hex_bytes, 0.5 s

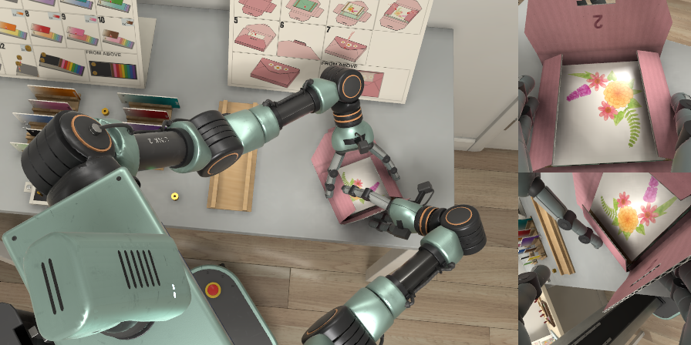R 226 1233 313, -64 68 36, 59 74 -34, 107, tips 0 -63 145, 12 61 147, -12 61 147. L 232 1278 379, 25 67 -70, -96 7 -28, 126, tips 0 75 146, 12 -74 146, -12 -74 147. Base. Camera 1308, 0 95 30, 100 0 0

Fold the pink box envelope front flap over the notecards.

73C81867E86284F82A2678008008008008008008008008009007ED70E80080080000C8008008008008008008007E17F5800800800
